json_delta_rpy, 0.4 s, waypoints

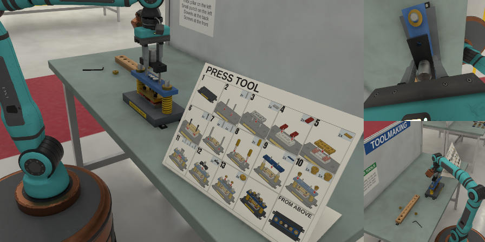R 302 -381 1048, 0 0 -100, -92 39 0, 40. Base. Camera -568 -1053 1418, 74 47 -48, 54 -84 3

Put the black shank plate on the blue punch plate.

{"arm": {"position": {"x": 0.9, "y": 0.5, "z": -2.7}, "grip": 0.27}, "base": {"forward": -0.1, "left": -0.2, "turn_left": 0.0}}
